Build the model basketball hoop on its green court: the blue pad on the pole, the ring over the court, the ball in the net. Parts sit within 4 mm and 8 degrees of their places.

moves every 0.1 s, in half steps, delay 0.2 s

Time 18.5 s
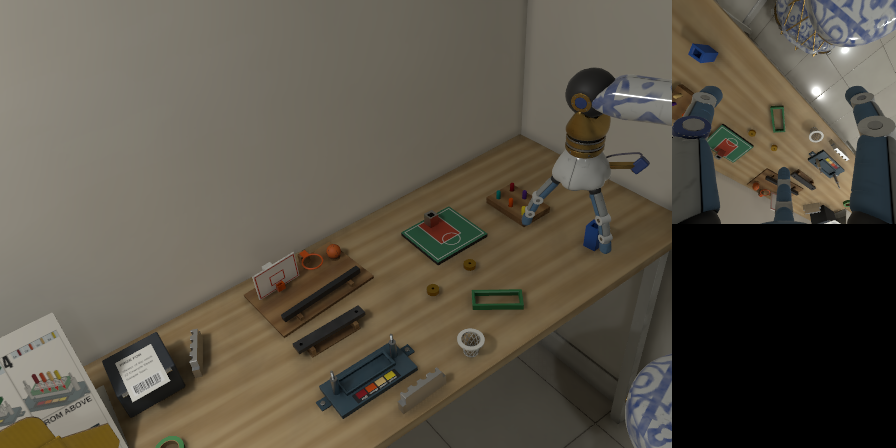C539 R577690462500600500435500424142t500418647i571541647m429541647e638627407

hold
R500496500
R500488500e500488500
R500476500e500474500
R500464500e500462500
R500454500e500458500
R500446500e500456500
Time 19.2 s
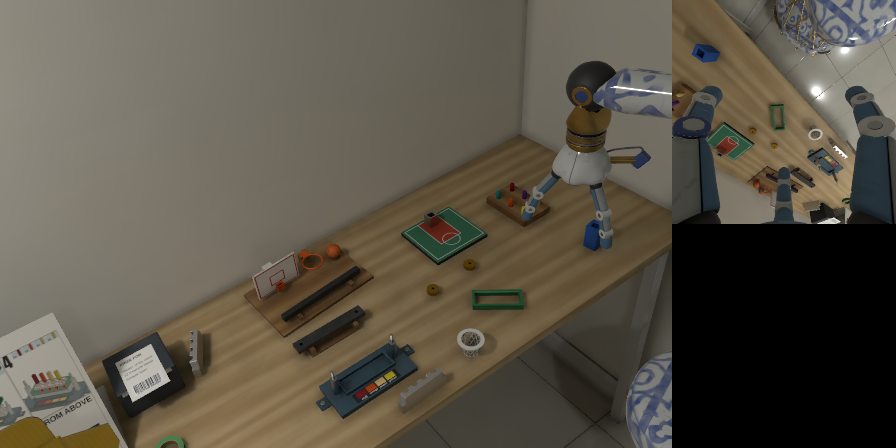C539 R577686462500600500435500424142t500418647i571541647m429541647e638625407

R500448500e500458500
R500456500e500458500
R500458500e500458500
R500462500e500458500
R500460500e500458500
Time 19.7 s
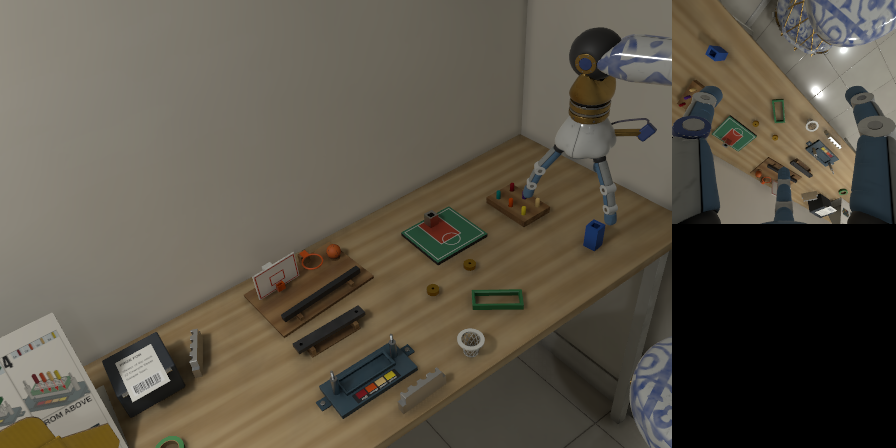C539 R577673462500600500435500424142t500418647i571541647m429541647e638614407

R500458502e500458500
R500456502e500458500
R500458500e500458500
R500460500e500458500
R500458500e500458500
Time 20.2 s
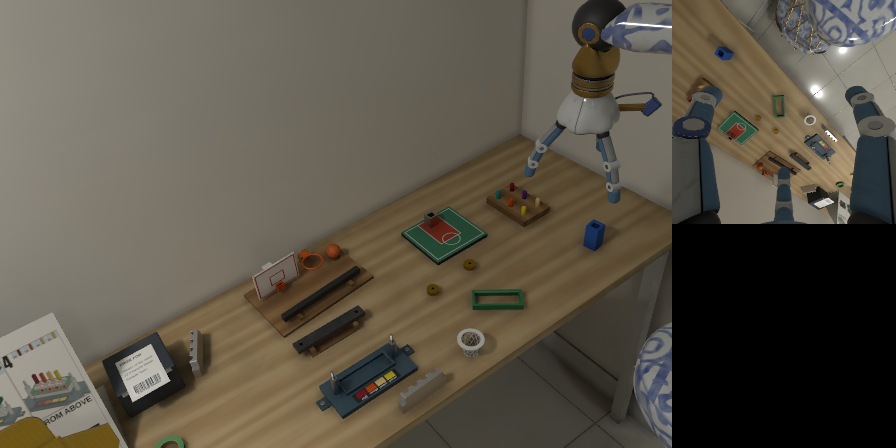C539 R577663462500600500435500424142t500418647i571541647m429541647e638602407

R500458500e500458500
R500458500e500458500
R500460500e500458500
R500464500e500458500
R500470500e500458500
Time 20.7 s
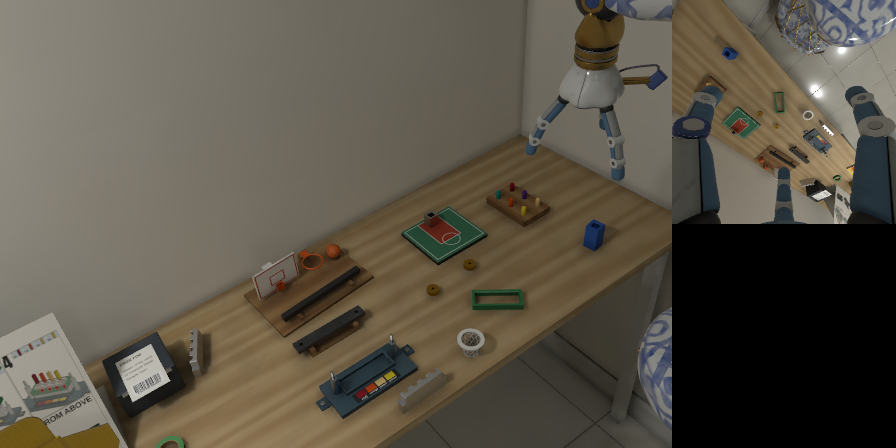C539 R577650462500600500435500424142t500418647i571541647m429541647e638591407

R502482500e500472500
hold
R500498500
hold
hold
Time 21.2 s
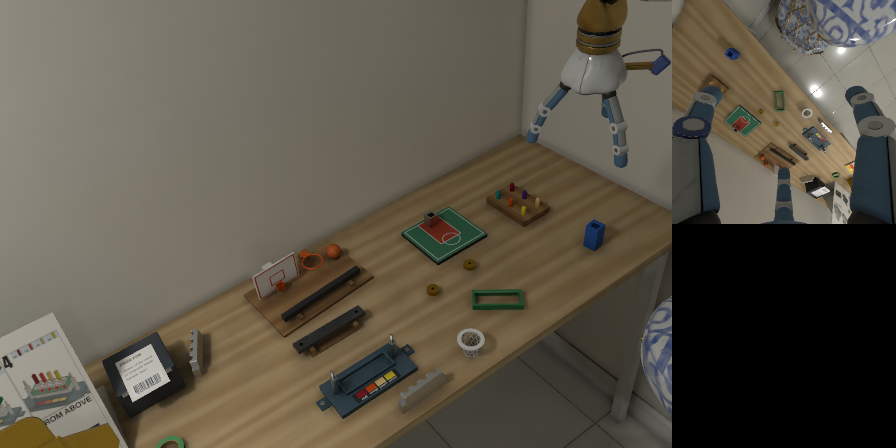C539 R578646462500600500435500424142t500418647i571541647m429541647e638583407

hold
B503503500
B508510500
B516518500
B523526500
B529532500
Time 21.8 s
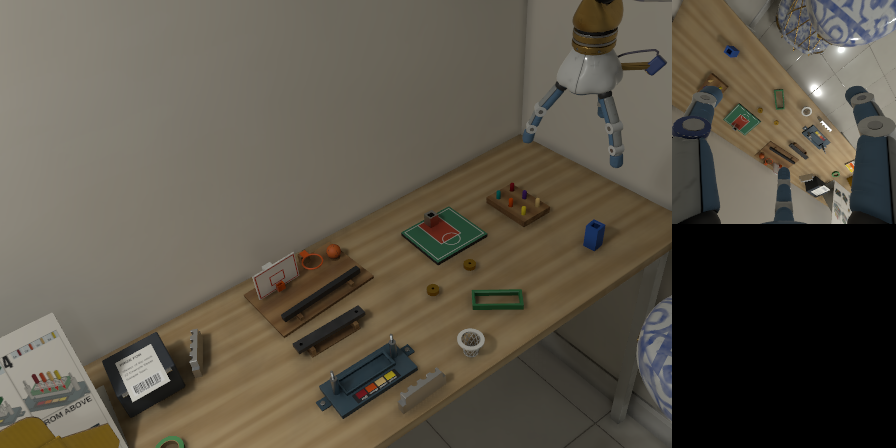C539 R575645462500600500435500424142t500418647i571541647m429541647e636583406

B534539500
B538543500
B541547500
B545550500
B546551500
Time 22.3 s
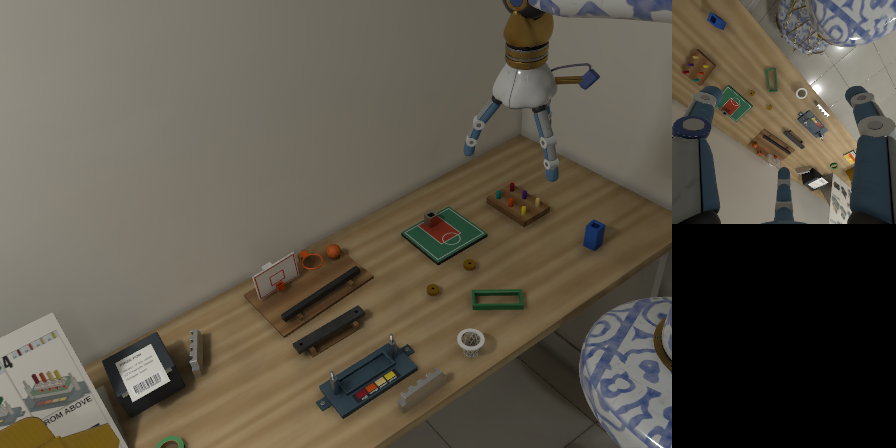C539 R548645458500600500435500424142t500418647i571541647m429541647e612583403

B545551500
B543549500
B541546500
B538543500
B533538500
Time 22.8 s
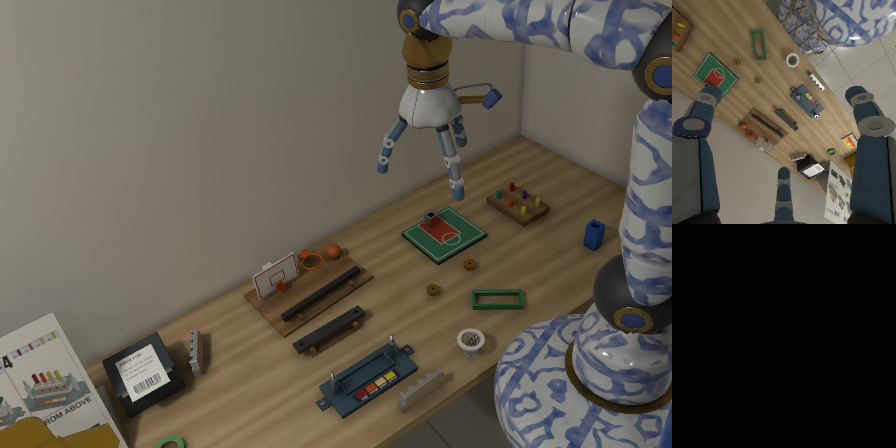C539 R513645453500600500435500424142t500418647i571541647m429541647e576583398

B527531500
B521524500
B514515500
B507508500
hold
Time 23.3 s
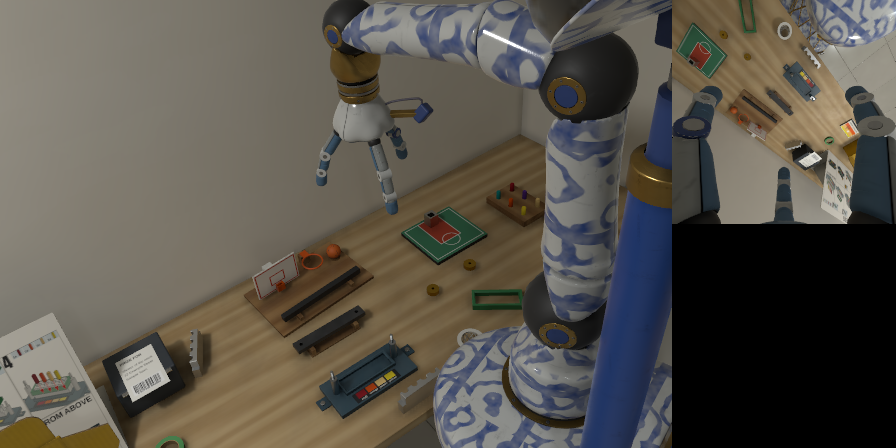C539 R490646450500600500435500424142t500418647i571541647m429541647e551583395

hold
hold
hold
R496510506500506500500t500504500i497498500m503498500
R491522511498514500500t500509500i492495500m508495500
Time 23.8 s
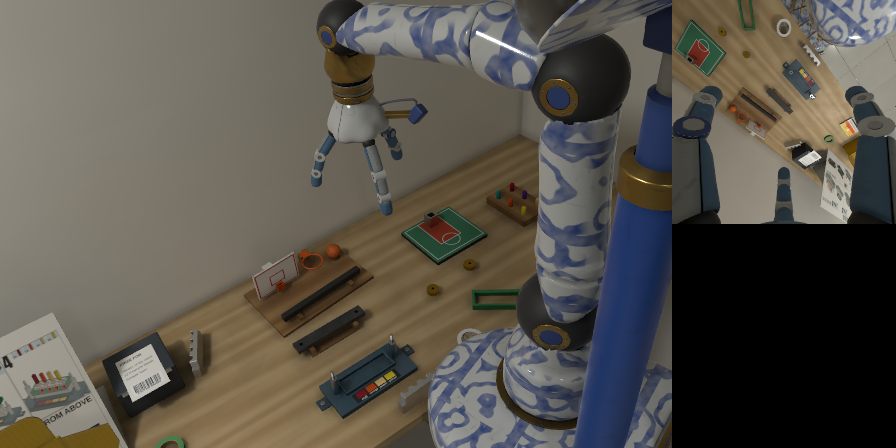C539 R488645450500600500435500424142t500418647i571541647m429541647e549583394

R485534519496522500500t500512500i490494500m510494500
R483544523496528500500t500510500i491495500m509495500
R478554527496534502500t500507500i491495500m509495500
R476558529496538502500t500505500i491495500m509495500
R476560531496538500500t500505500i491495500m509495500
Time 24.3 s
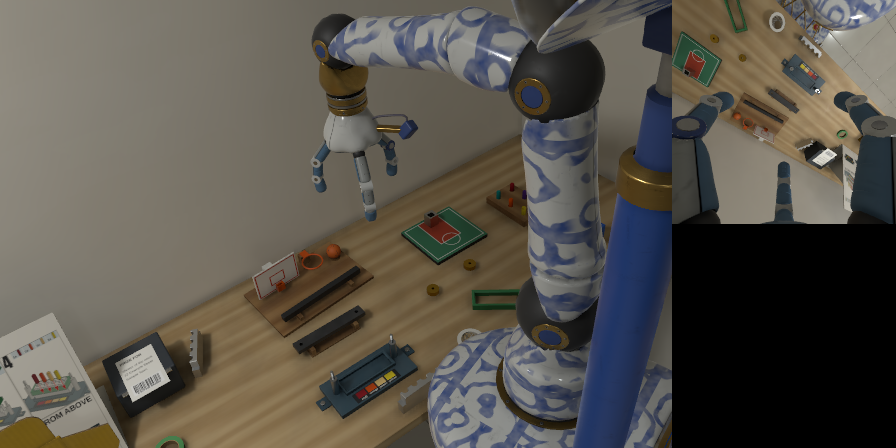C539 R486652453500600498424499435123t500430647i560535647m440535647e543583397

R476560533494538500500t500506500i491495500m509495500
R474560532494540502500t500507500i491495500m509495500
R476560531496540502500t500508500i491495500m509495500
R476560529496538502500t500508500i490494500m510494500
R476560531496538502500t500508500i490494500m510494500
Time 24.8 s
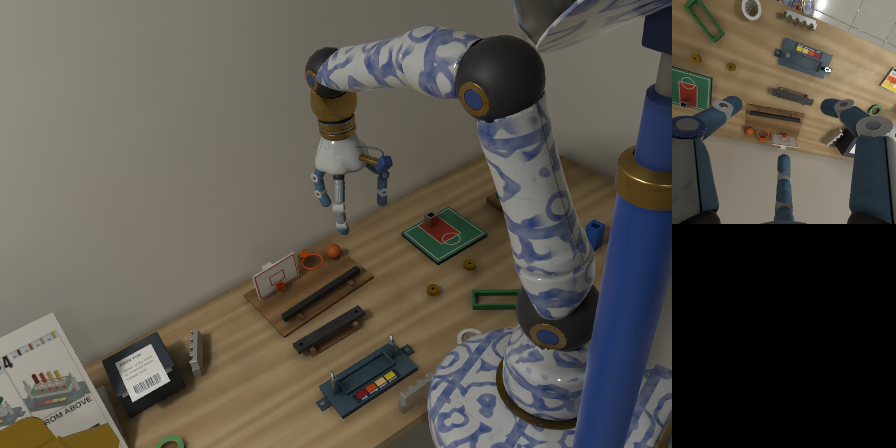C539 R478670462498600493405496470094t500441647i546526647m454526647e531586405

R476560533496538500500t500508500i490494500m510494500
R476560533496538500500t500508500i495497500m505497500
R476560531496538502500t500511500i496498500m504498500
R476560529496538502500t500512499
R476560531496538502500t500505498i490494497m510494497
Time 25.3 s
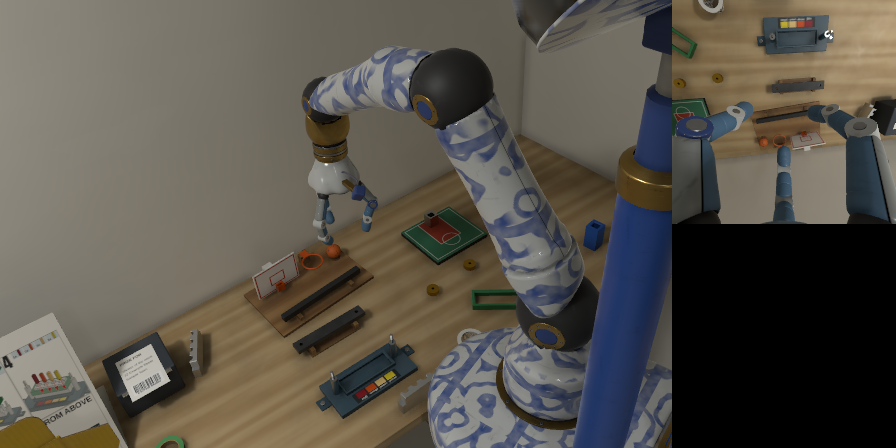C539 R472687471495599489400496505066t500454647i533519647m466519647e519592414

R476558531496538502500t500502500i499499500m501499500
R476560531496540502500t500504500i496497499m504498499
R476560531496538502500t500502501i503502501m497502501
R476558531496538502500
R476558531494538502500e462544528
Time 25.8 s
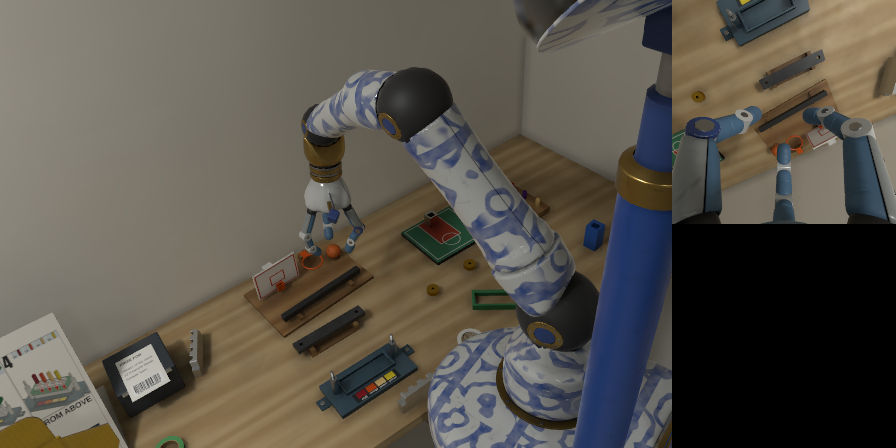C539 R465703479490599487409496541051t500464646i528516646m472516646e508601424

R476560531494538500500e464546528
R476562529496538500500e470546528
R478564529496538502500
R478566525498532502500
R483564515498522502500
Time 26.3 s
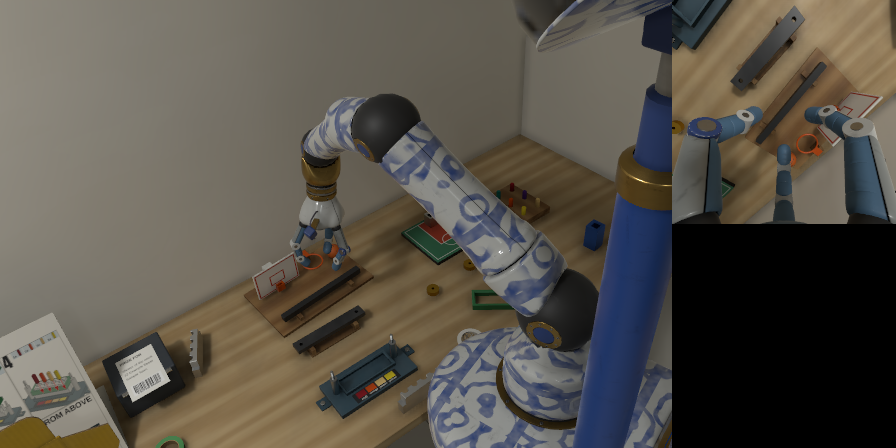C539 R459720487486598486429500570055t500464647i530518647m470518647e499614432

R490558505500512502500
R496540500
R498524498i501500500
R498512498
R500506500
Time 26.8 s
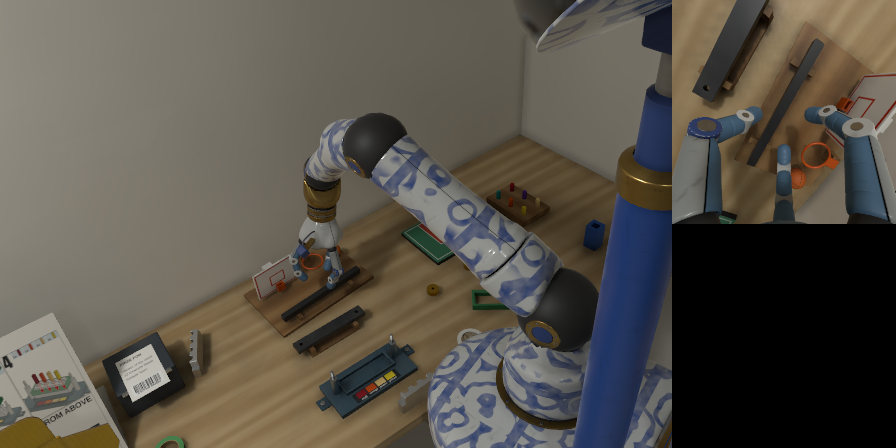C539 R456734490483598487440500580055t500464647i530518647m470518647e494624438

R500502500
hold
hold
R500510498t500505500i495498500m505497500
R498522498
R496528496502500500500t500505500i495498500
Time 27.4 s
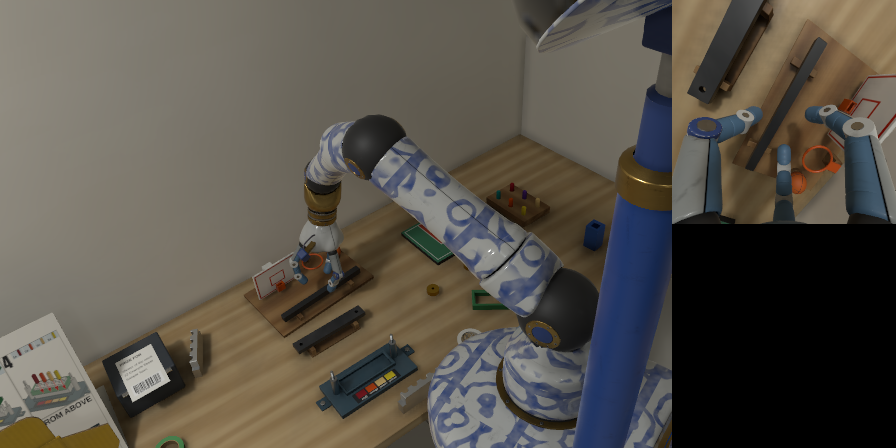C539 R455736489483598488439500580055t500464647i531518647m470518647e494625438

R496530496t500505500i496497500m505497500
R496526496t500505500i496497500m505497500
R498520498t500505500i496497500
R498512498t500505500i495497500m505497500
R500504500t500505500i495497500m505497500
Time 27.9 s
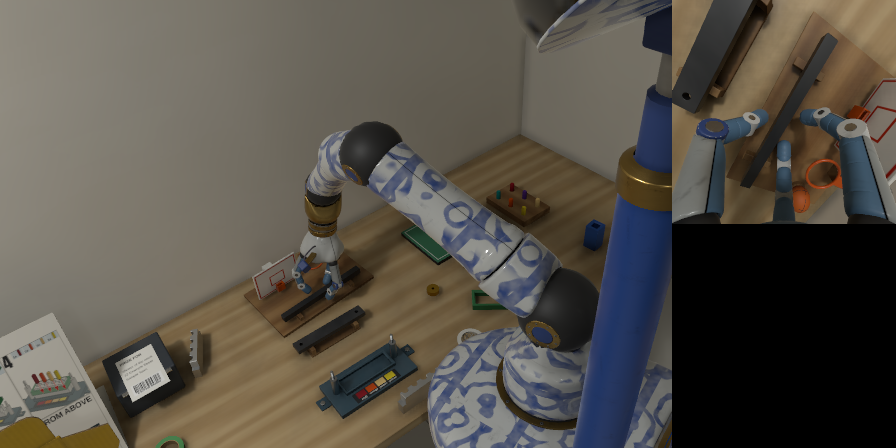C539 R454743489483598488439499579040t500472647i525514647m477514647e492628440

Rt500505500i495497500m505497500
Rt500505500i495497500m505497500
Rt500505500i495497500m505497500
Rt500505500i495497500m505497500
Rt500501500i495497500m501499500
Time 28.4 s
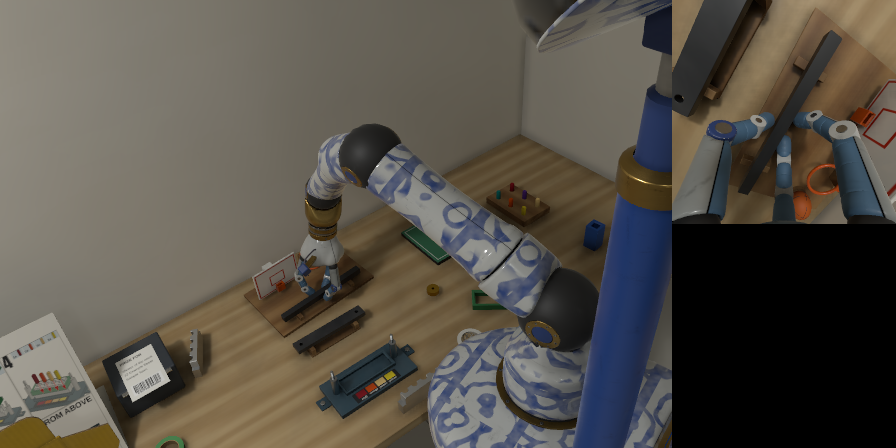C539 R454744488483598489439499580024t500480647i518510647m483510647e492629440

Rt500500499i495497499
Ri494496499
Ri494496499
Rt500508497i493495496m508495496
Rt500515494i488492491m516491491
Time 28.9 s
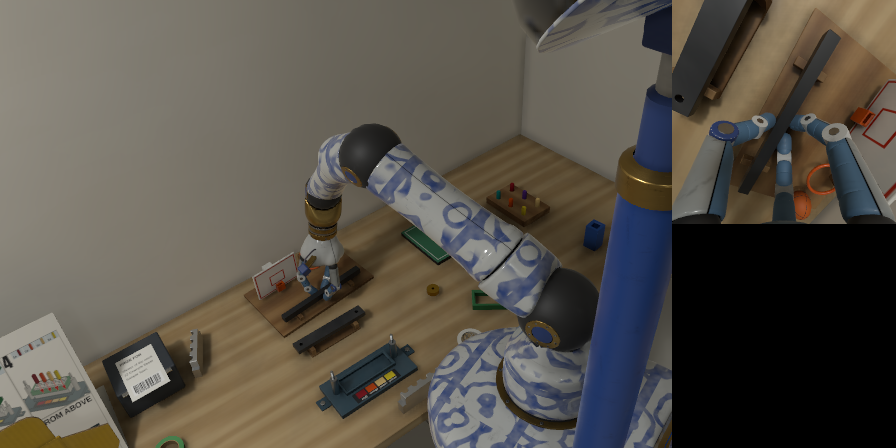C539 R454744488483598489439499579018t500480647i512508647m486509647e492629440

Rt500519491i484488487m520488487
Rt500518491i488488490m513489491
Rt500518491i489487491m510489493
Ri490487491m509489493
R500498500
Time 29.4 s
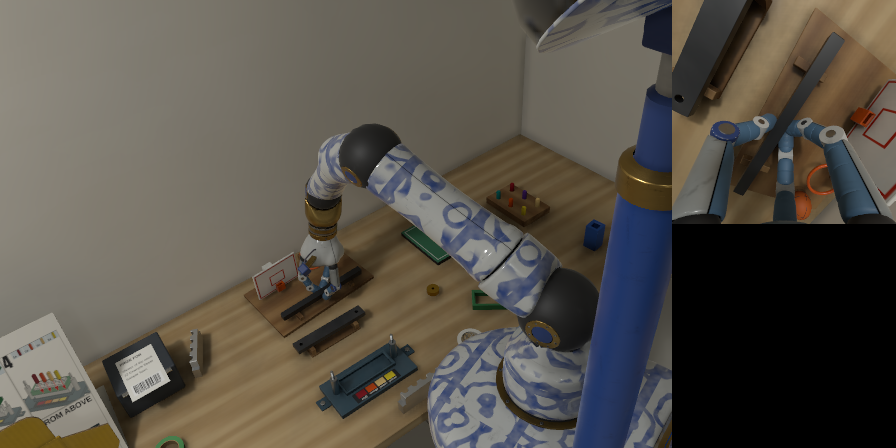C539 R454744488483598489439499579008t500482646i505507644m494506644e492629440

R500488500
R500474500i491486492m508488493
R504458502500500498500
R508446506502500494500
R521446517509502485500i492485492m508488493
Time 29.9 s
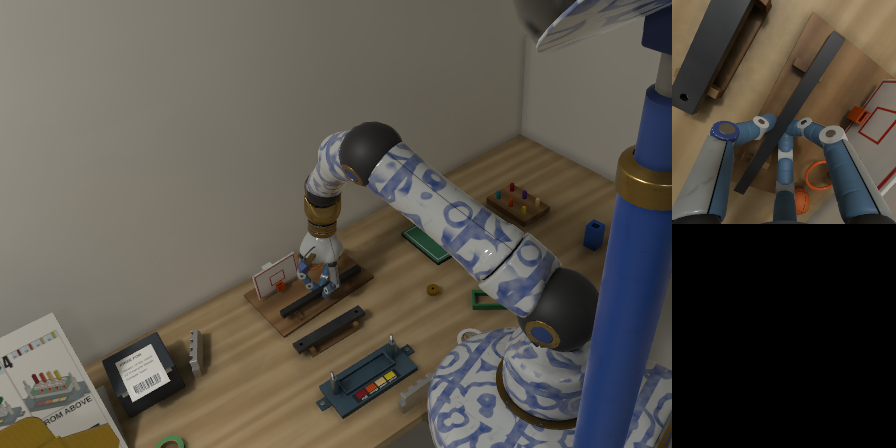C539 R454742488483598489439499579007t500482647i506506644m493506644e492628439

R534452528514502475500e482488465
R544464537518502471500e474500466
R546472541520504469500i493485492m507488494
R550474541520504467500
R548474539518504467500t500519490m506487494
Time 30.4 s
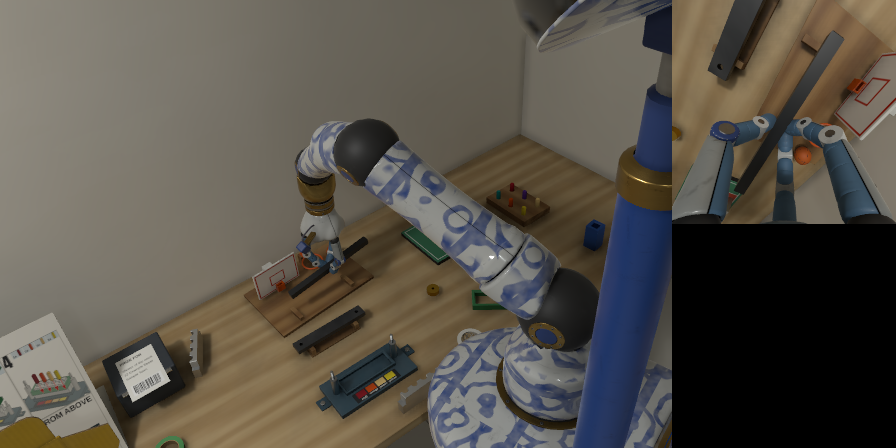C539 R462729494498600498440501580007t500482647i506506644m493506644e490623432

R548474541520504465500
R548476541520504467500i494484492m505487494
R550476541520502467500
R550476541520502467500
R548476541520504467500t500518491i486490489m514491490
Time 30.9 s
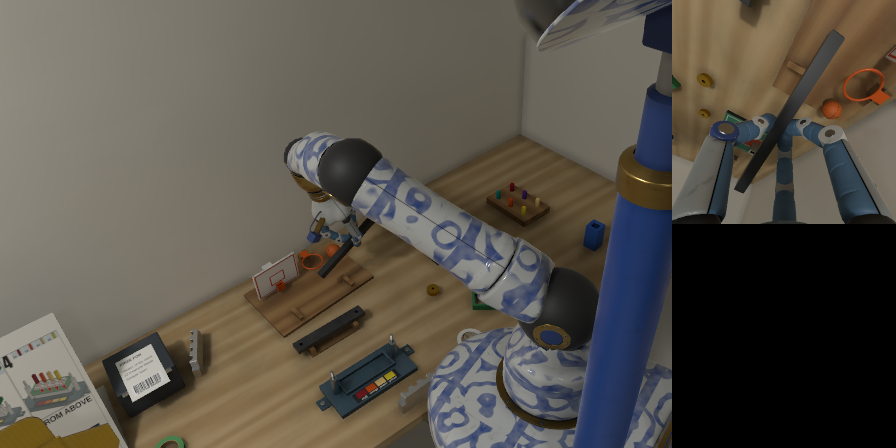C539 R475722506527595514444503583007t500481647i506505644m493505644e484627427

R548476541520504465500
R550476541520504465500
R550476541520504467500
R550480541520502469500
R552482541520502467500
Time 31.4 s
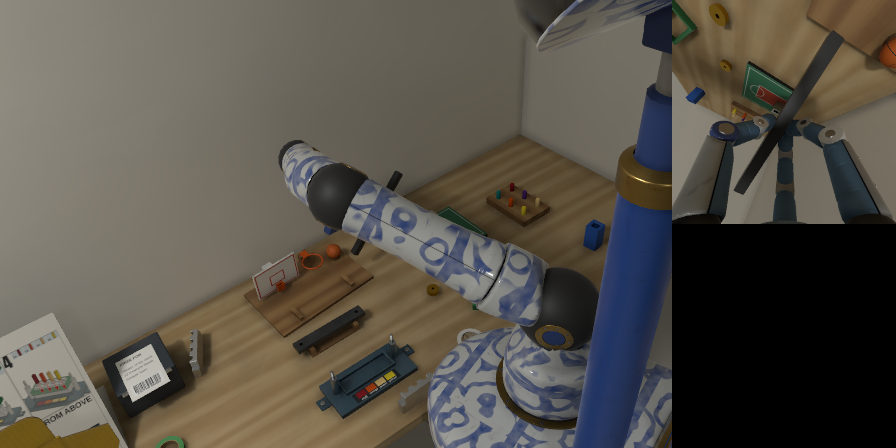C539 R489714517555579529448505585007t500481647i505506644m494506644e479637426

R552484541520504467500e486562507
R552486539520504467500
R554486539520502467500
R556488540518502467500
R554492539518504469500
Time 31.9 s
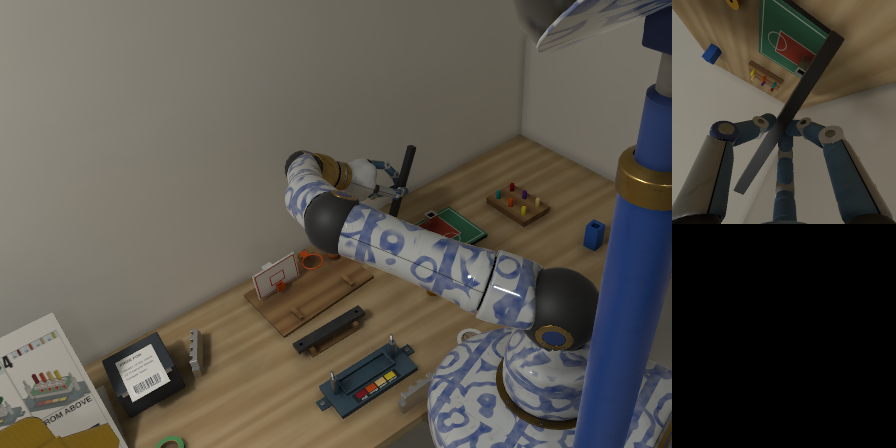C539 R503709528575553538452504588007t500481647i505506644m494506644e475651429

R550496537518504473500
R540508529515502477500
R529522520511500483500
R515524511i487488489m512489490
R506520504502500496500
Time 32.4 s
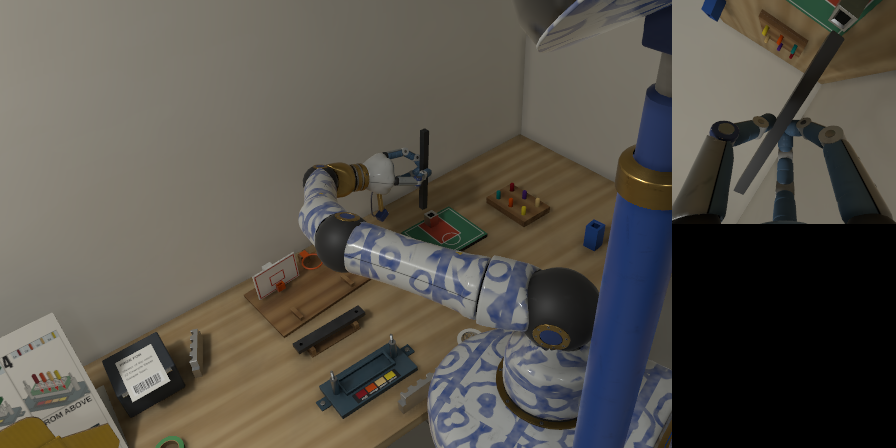C539 R517707538587525542456503590007t500481647i505506644m494506644e477667435

R502512500
R500506500
R500504500
hold
hold
